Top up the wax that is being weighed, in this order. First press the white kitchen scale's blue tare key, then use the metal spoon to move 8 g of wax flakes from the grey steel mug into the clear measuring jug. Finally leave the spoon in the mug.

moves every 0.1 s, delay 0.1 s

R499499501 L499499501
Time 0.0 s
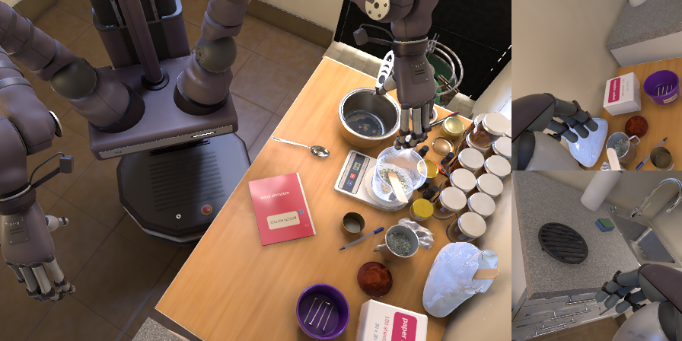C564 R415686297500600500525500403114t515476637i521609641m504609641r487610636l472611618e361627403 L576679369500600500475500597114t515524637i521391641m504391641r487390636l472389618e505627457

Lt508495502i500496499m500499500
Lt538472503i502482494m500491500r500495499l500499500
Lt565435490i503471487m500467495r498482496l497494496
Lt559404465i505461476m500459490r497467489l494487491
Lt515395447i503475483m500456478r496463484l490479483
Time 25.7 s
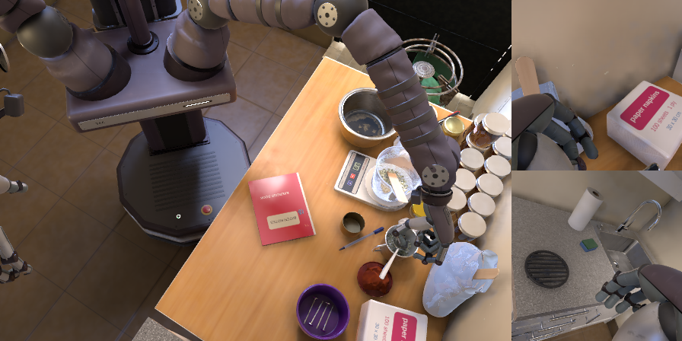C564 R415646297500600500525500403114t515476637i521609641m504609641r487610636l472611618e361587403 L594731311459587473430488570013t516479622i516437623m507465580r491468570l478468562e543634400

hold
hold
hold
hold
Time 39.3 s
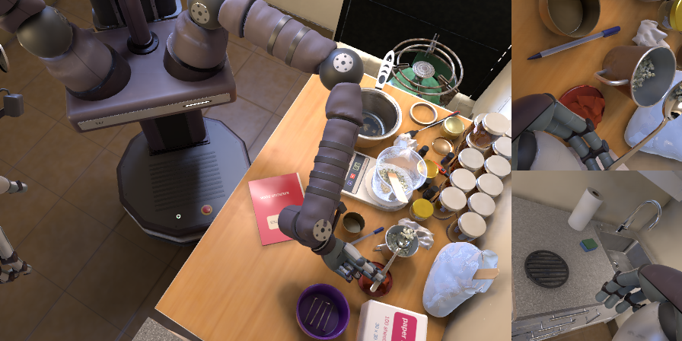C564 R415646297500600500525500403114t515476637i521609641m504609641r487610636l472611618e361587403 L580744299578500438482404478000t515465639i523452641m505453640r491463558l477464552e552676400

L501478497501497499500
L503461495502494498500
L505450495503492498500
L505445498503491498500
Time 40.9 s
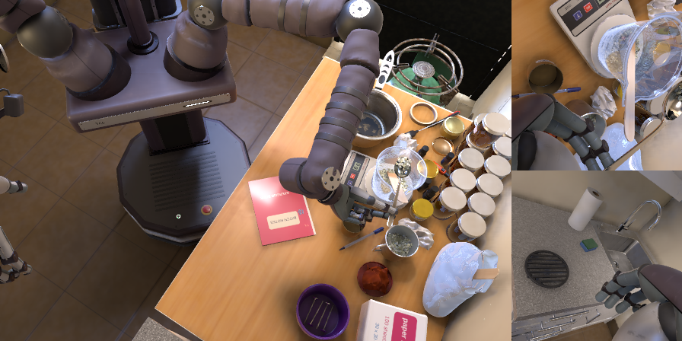C564 R415646297500600500525500403114t515476637i521609641m504609641r487610636l472611618e361587403 L584719333594502466497401487000t515465639i523452641m505453640r491463558l477464552e561657422

L502485513468501516500e512501560
L503480517466504518500e509500574
L504474523463506521500e504502590
L506470530461509523500
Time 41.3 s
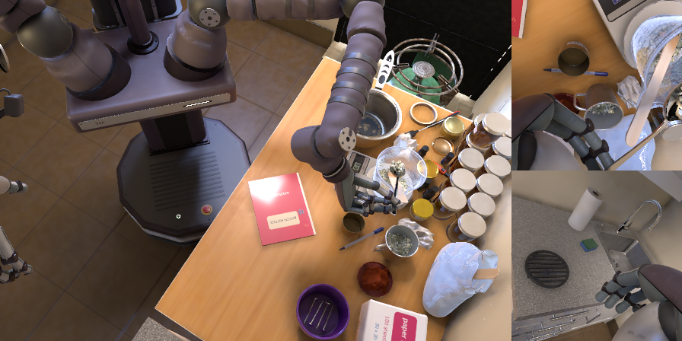C564 R415646297500600500525500403114t515476637i521609641m504609641r487610636l472611618e361587403 L585714337592508461519405524000t514465639i523452641m505453640r491463558l477464552e565658444

L508469536459510524500
L511471541459510522500
L513475544458509521500
L515479546458508518500
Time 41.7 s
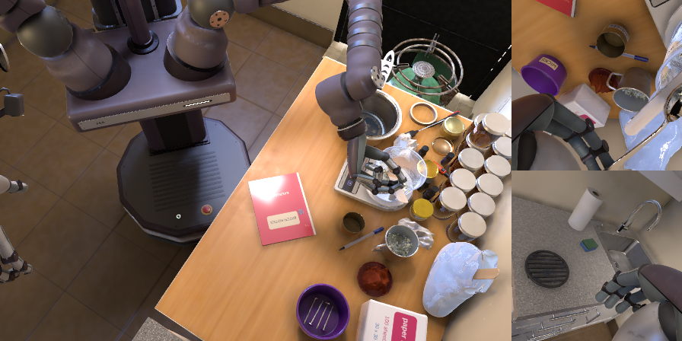C564 R415646297500600500525500403114t515476637i521609641m504609641r487610636l472611618e361587403 L588705349584512447546433559000t514465639i523452641m505453640r491463558l477464552e559664480

L516484548458507517500
L518488550457504516500
L520493552457502517500
L522499553457499518500
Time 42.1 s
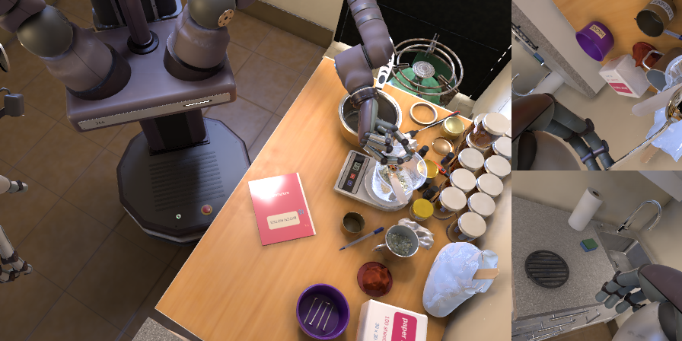C564 R416646297500600500525500403114t515476637i521609641m504609641r487610636l472611618e361587403 L593700364580501440559478578000t514465639i523452641m505452640r491463558l477464552e545671503

L523504551459497519500
L520508543465496517500
L515509533473496514500
L508506520483497508500
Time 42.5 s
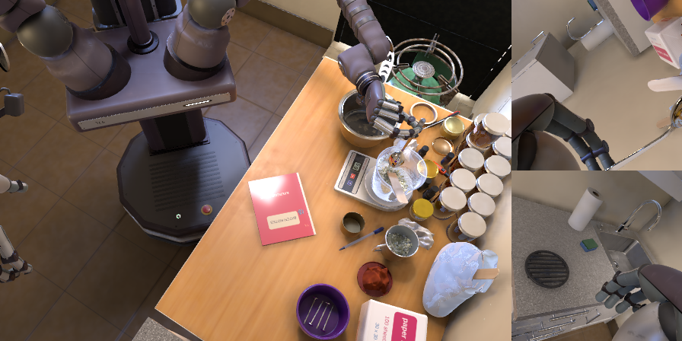C564 R416646297500600500525500403114t515476637i521609641m504609641r487610636l472611618e361587403 L601702379582494444556523579000t514465639i523453640m505452641r491463558l477464552e537680511

Lt501484494m500508495
hold
L500500501499500500500
Li499507497m500508496
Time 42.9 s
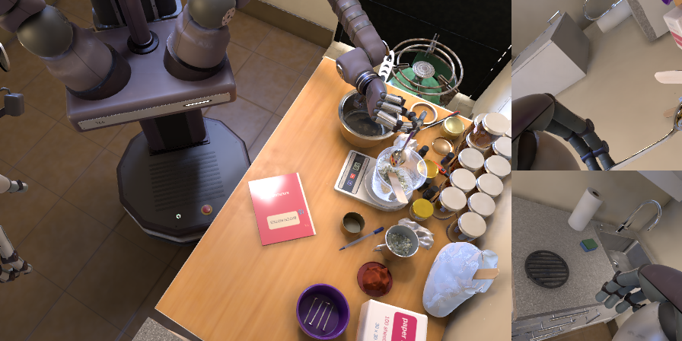C564 R416646297500600500525500403114t515476637i521609641m504609641r487610636l472611618e361587403 L602702381583493445554531578000t514465639i523453640m506452640r491463558l477464552e536684511

hold
hold
hold
hold
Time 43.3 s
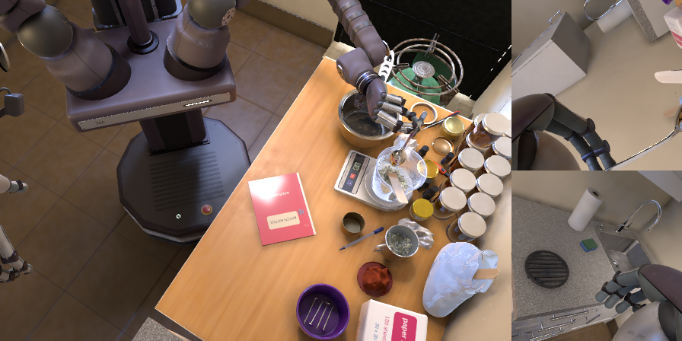C564 R416646297500600500525500403114t515476637i521609641m504609641r487610636l472611618e361587403 L602703381583493445554531578000t514465639i524453640m506452640r491463558l477464552e536683511

hold
hold
hold
hold
hold
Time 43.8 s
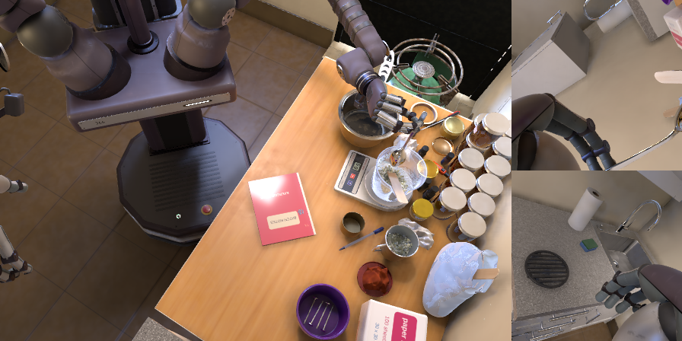C564 R416646297500600500525500403114t515476637i521609641m504609641r487610636l472611618e361587403 L602703381583493445554531578000t514465639i524453640m506452640r491463558l477464552e536683511

hold
hold
hold
Lt502484495m499509495
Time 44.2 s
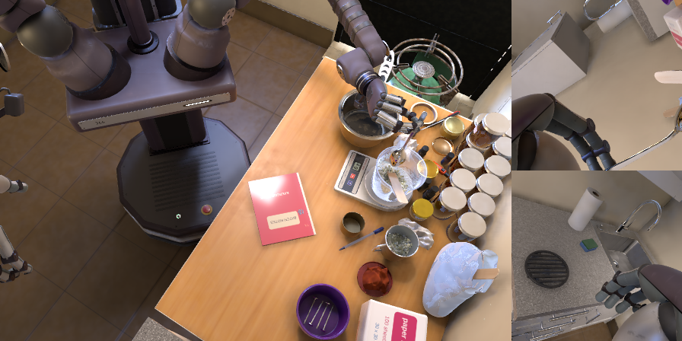C564 R416646297500600500525500403114t515476637i521609641m504609641r487610636l472611618e361587403 L602703381583493445554531578000t514465639i524453640m506452640r491463558l477464552e536683511

hold
hold
hold
hold
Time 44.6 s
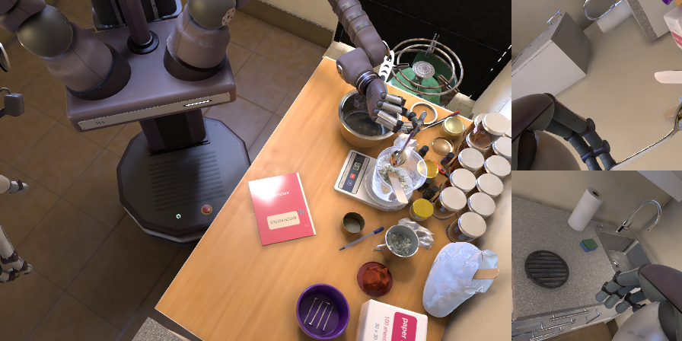C564 R416646297500600500525500403114t515476637i521609641m504609641r487610636l472611618e361587403 L602703381583493445554531578000t514465639i524453640m506452640r491463558l477464552e536683511

hold
hold
hold
hold
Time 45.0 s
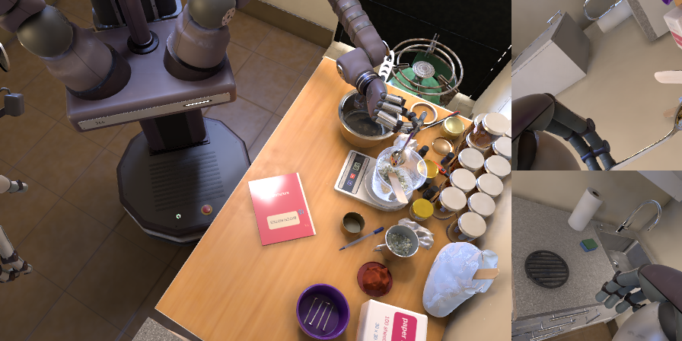C564 R416646297500600500525500403114t515476637i521609641m504609641r487610636l472611618e361587403 L602703381583493445554531578000t514465639i524453640m506452640r491463558l477464552e536683511

hold
hold
hold
hold
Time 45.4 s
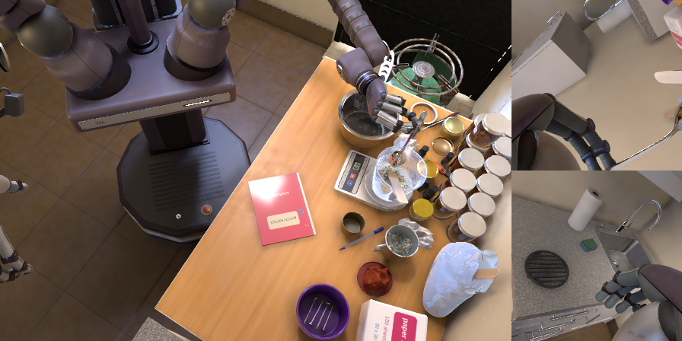C564 R416646297500600500525500403114t515476637i521609641m504609641r487610636l472611618e361587403 L602703381583493445554531578000t514465639i524453640m506452640r491463558l477464552e536683511

hold
hold
hold
hold
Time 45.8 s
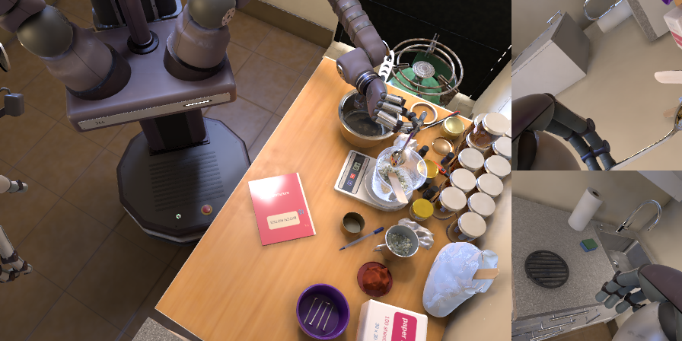C564 R416646297500600500525500403114t515476637i521609641m504609641r487610636l472611618e361587403 L602703381583493445554531578000t514465639i524453640m506452640r491463558l477464552e536683511

hold
hold
hold
hold
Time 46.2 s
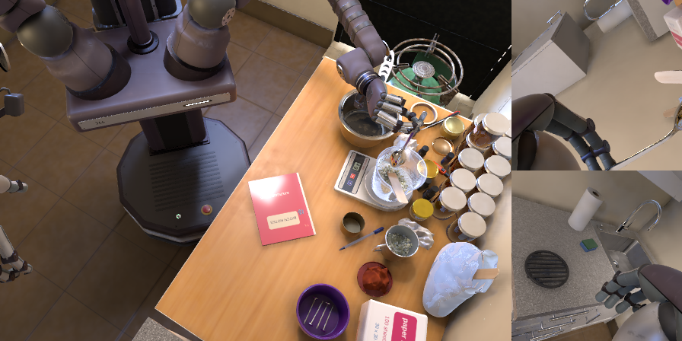C564 R416646297500600500525500403114t515476637i521609641m504609641r487610636l472611618e361587403 L602703381583493445554531578000t514465639i524453640m506452640r491463558l477464552e536683511

hold
hold
hold
hold
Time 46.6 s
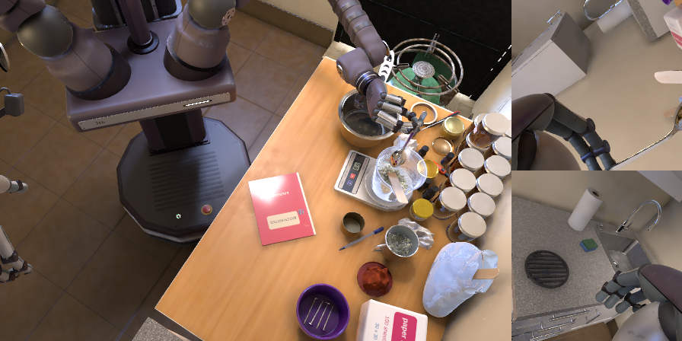C564 R416646297500600500525500403114t515476637i521609641m504609641r487610636l472611618e361587403 L602703381583493445554531578000t514465639i524453640m506452640r491463558l477464552e536683511

L497486496504505497500t503484494
L495472491508510493500
L492454484514516488500e517413484
L489445479518519484500e513395474
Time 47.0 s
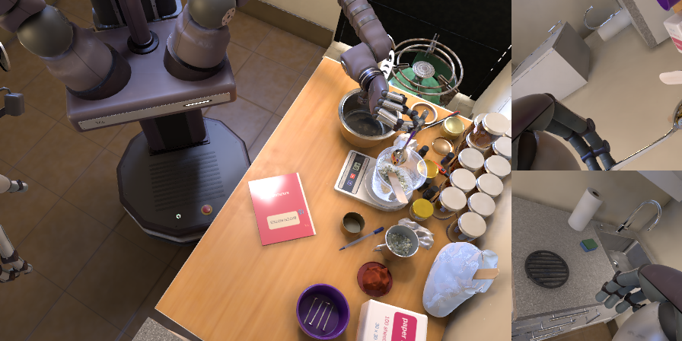C564 R416646297500600500525500403114t515476637i521609641m504609641r487610636l472611618e361587403 L601696379578492438563522575000t515465639i524453640m506452640r491463558l477464552e539669509

L485445466521519481500e511395462
L481454450523517479500e512407449
L479470428524511478500
L478486410524504476500
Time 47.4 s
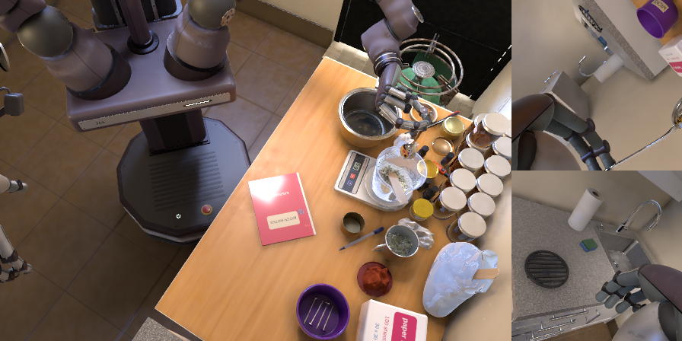C564 R415646297500600500525500403114t515476637i521609641m504609641r487610636l472611618e361587403 L595681363562494422578488562000t515465639i524453641m506452640r491463558l477464552e544638495

L478499402522500476500
L478507403521498476500
L480513408520497478500
L482523416519494479500
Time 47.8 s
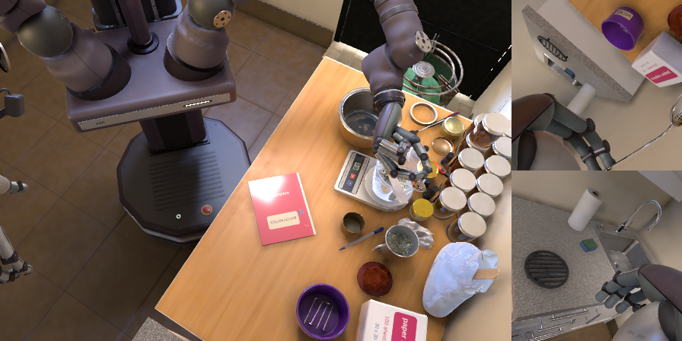C564 R416646297500600500525500403114t515476637i521609641m504609641r487610636l472611618e361587403 L588682331561496421569454555000t515465639i524453641m506452640r491463558l477464552e553630468

L485537427518492481500e519511417
L489557444517488485500
L493571460514486488500
L496578474511485492500
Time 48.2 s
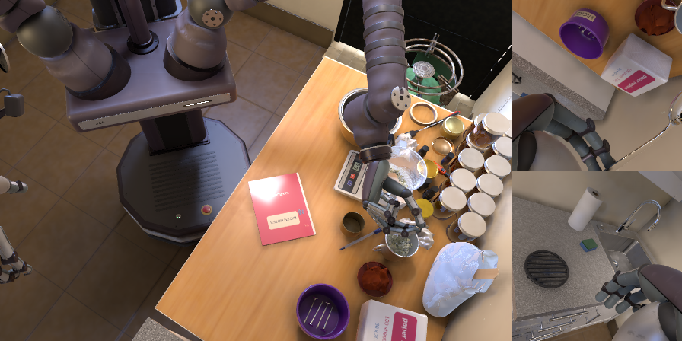C564 R415646297500600500525500403114t515476637i521609641m504609641r487610636l472611618e361587403 L585697310569498427552432551000t515465639i524452641m506453640r491463558l477464552e560639444

L498575484506487496500
L501565494498491503500
L503555502491494509500
L506546509486497512500
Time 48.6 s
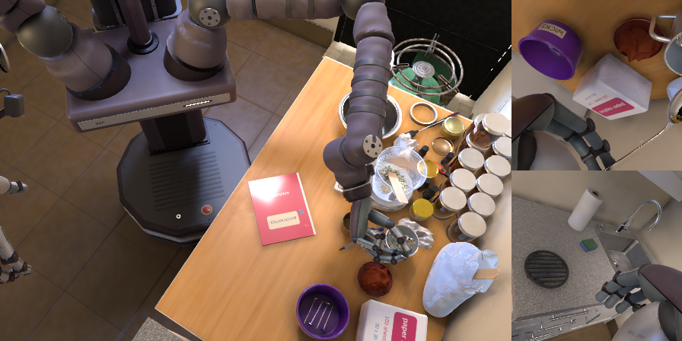C564 R415646297500600500525500403114t515476637i521609641m504609641r487610636l472611618e361587403 L586719307577498436545431557000t515465639i524452641m506453640r491463558l477464552e565664438

L506539511485499513500
L505533510486500511500
L503530507
L500528503501500499500
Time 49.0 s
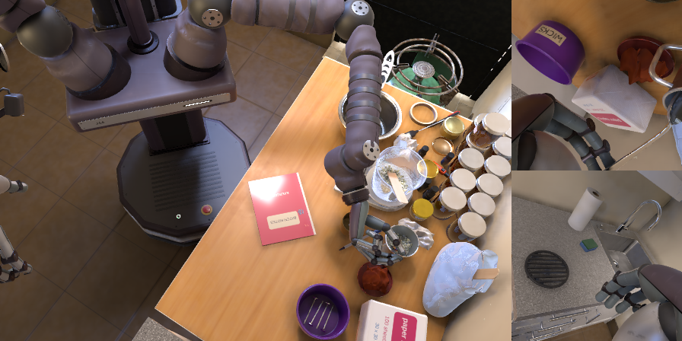C564 R416646297500600500525500403114t515476637i521609641m504609641r487610636l472611618e361587403 L588731309578499437553447566000t515465639i524453641m506452640r491463558l477464552e564685446

L498528498511499491500
L496527493521496484500e502474458
L496526490526494481500e499463440
L495521489529495479500e495460435
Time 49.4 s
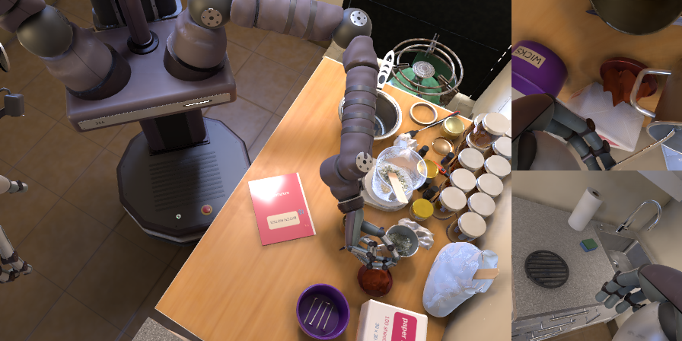C564 R416646297500600500525500403114t515476637i521609641m504609641r487610636l472611618e361587403 L587741308579499439543429557000t515465639i524453641m506452640r491463558l477464552e564682436

L494516491529498480500
L490510493530505482500
L487506494530509484500
L487503493528507484500
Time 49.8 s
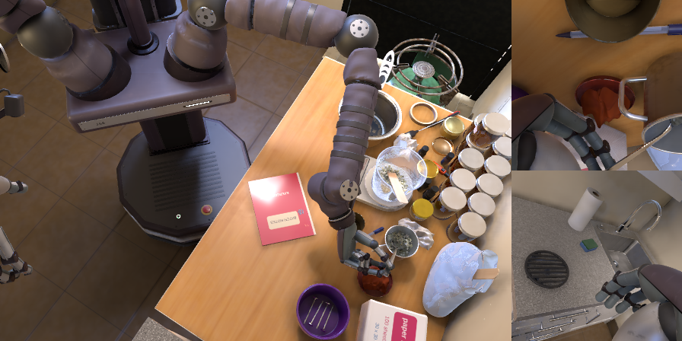C564 R416646297500600500525500403114t515476637i521609641m504609641r487610636l472611618e361587403 L585746305578501437525407528000t515465639i524453641m506453640r491463558l477464552e561669419

L488501491525504483500t501484495i497509496m500506497
L490498490520500481500
L492495490518497480500
L494494491519496480500
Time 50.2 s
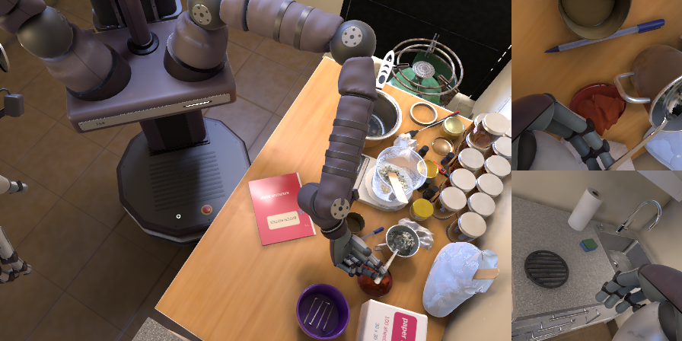C564 R415646297500600500525500403114t515476637i521609641m504609641r487610636l472611618e361587403 L582746302576502435505400503000t516465639i524452641m506453640r491463558l477464552e555664405

L495494490520495481500
L498495490519494484500
L499497491515494489500
L500497494509495493500
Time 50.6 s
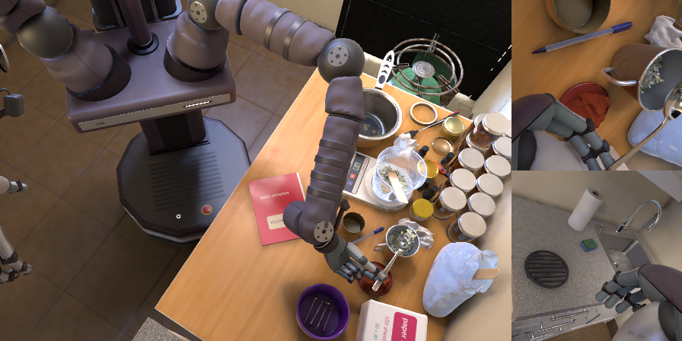C564 R415646297500600500525500403114t515476637i521609641m504609641r487610636l472611618e361587403 L581745298580500440486403482000t516465639i524452641m506453640r491463558l477464552e548665393

L500498498504497497500
hold
hold
hold
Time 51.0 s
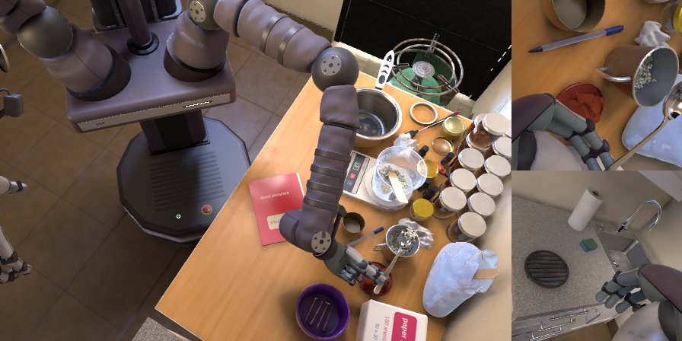C564 R415646297500600500525500403114t515476637i521609641m504609641r487610636l472611618e361587403 L581745298582500442484404478000t516465639i524452641m506453640r491463558l477464552e546666391

hold
hold
L500499500
L501499500t500484494
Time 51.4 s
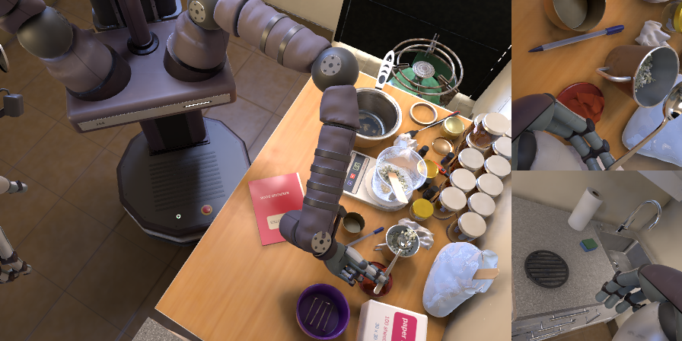C564 R415646297500600500525500403114t515476637i521609641m504609641r487610636l472611618e361587403 L581745298582500442484404478000t516465639i524452641m506453640r491463558l477464552e546666391

hold
hold
hold
hold
hold
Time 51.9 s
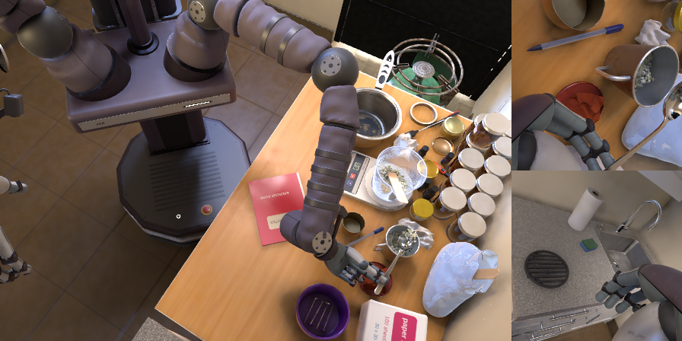C564 R415646297500600500525500403114t515476637i521609641m504609641r487610636l472611618e361587403 L582745297582500442484404478000t515465639i524452641m506453640r491463558l477464552e546666391

hold
hold
hold
hold
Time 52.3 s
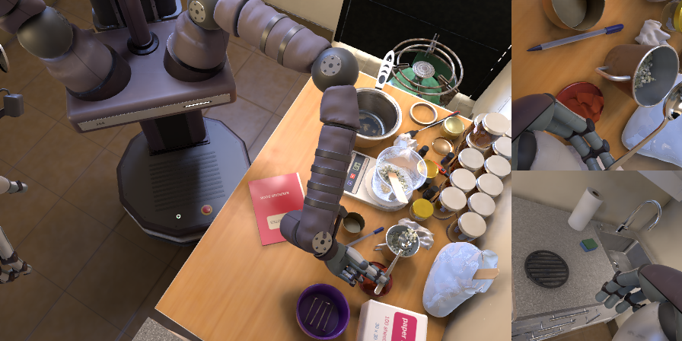C564 R415646297500600500525500403114t515476637i521609641m504609641r487610636l472611618e361587403 L582745297582500442484404478000t515465639i524452641m506453640r491463558l477464552e546666391

L499489502501501499500
L498479502
L497463503502502498500
L496453503503503498500
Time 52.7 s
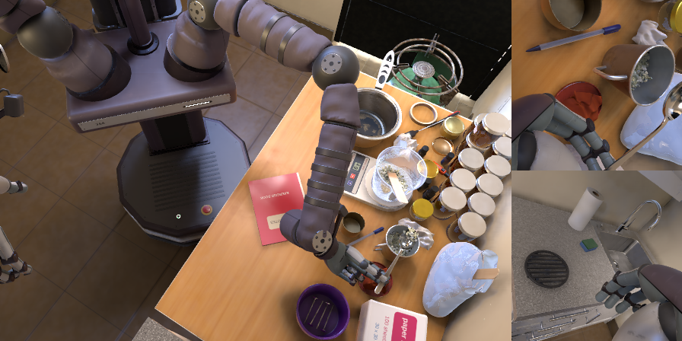C564 R415646297500600500525500403114t515476637i521609641m504609641r487610636l472611618e361587403 L582741298581500441483404477000t515465639i524452641m506453640r491463558l477464552e547662392

L496448507504504497500
L495450512504504497500e505464518
L493459525
L490470537t499484495i497510495
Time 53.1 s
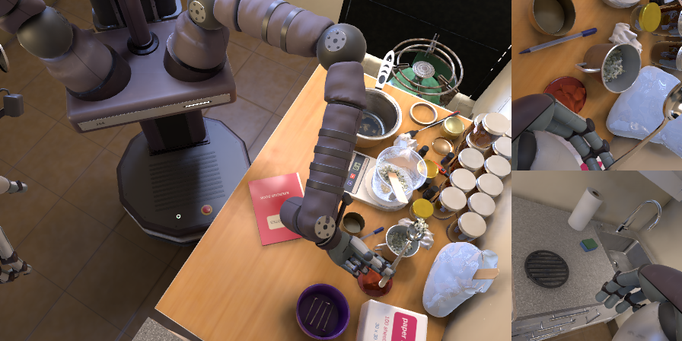C564 R415646297500600500525500403114t515476637i521609641m504609641r487610636l472611618e361587403 L580725300578500438480406474000t515465639i524452641m506453640r491463558l477464552e548650398

L488482550501501500500
L487489559501501500500
L486495566502502501500
L486499569502503502500e506470542
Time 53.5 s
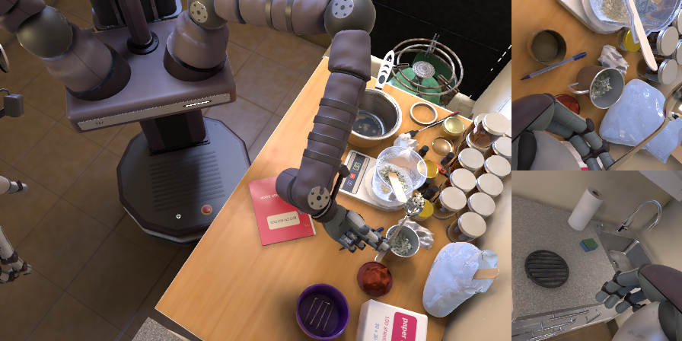C564 R415646297500600500525500403114t515476637i521609641m504609641r487610636l472611618e361587403 L576719316577501436479406474000t515465639i524452641m506453640r491463558l477464552e551638409

L486500565502504505500
L487500558500505507500
L489497545495506513500
L490495534491506519500
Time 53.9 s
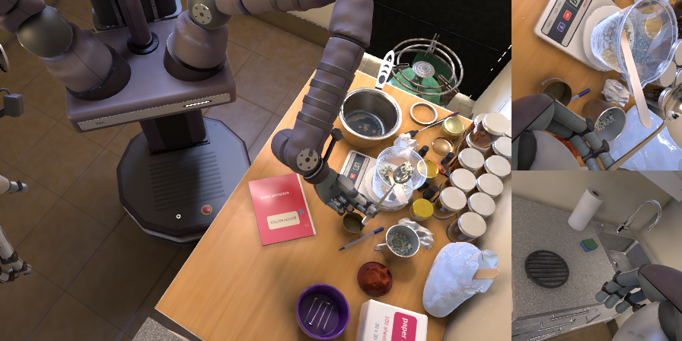C564 R415646297500600500525500403114t515476637i521609641m504609641r487610636l472611618e361587403 L572720336574506433483405473000t515465639i524452641m506453640r491463558l477464552e551628424

L494491525486506525500
L497489519483507529500
L501486516481507530500
L504483515480508529500
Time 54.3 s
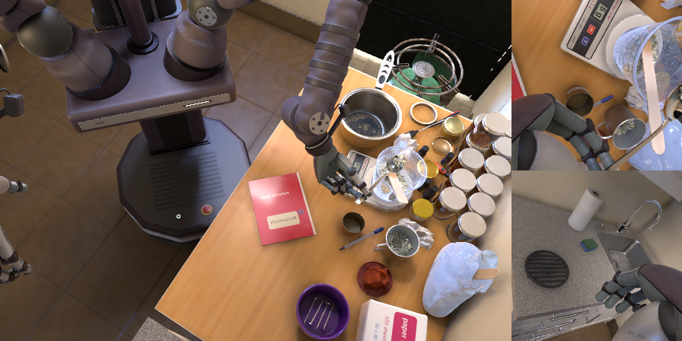C564 R415646297500600500525500403114t515476637i521609641m504609641r487610636l472611618e361587403 L570718344566515426509401489000t515465639i524452641m506453640r491463558l477464552e547616441

L507480518479508528500
L509478521478508527500
L512477524477508527500
L518476527475508529500
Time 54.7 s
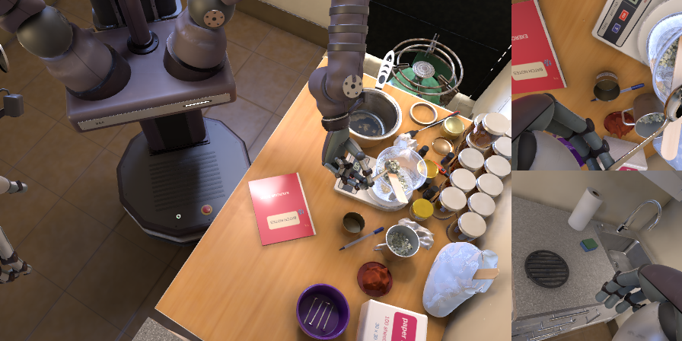C564 R415646297500600500525500403114t515476637i521609641m504609641r487610636l472611618e361587403 L571712349554516418541409509000t515465639i524452641m506453640r491463558l477464552e542612458

L524476530472507530500
L529477531471505532500m499505497
L533479530472502533500
L537483529473499534500
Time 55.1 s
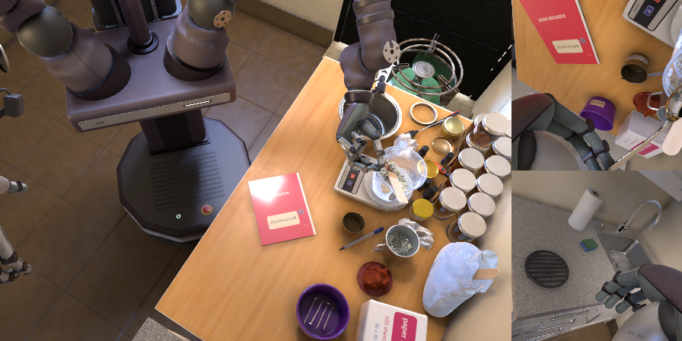C564 R415646297500600500525500403114t515476637i521609641m504609641r487610636l472611618e361587403 L578705358544508411570435529000t515465639i524452641m506453640r491463558l477464552e543620475

L541487528474497535500
L543492527475496536500
L545496527476497537500
L546501527477498538500e518559517
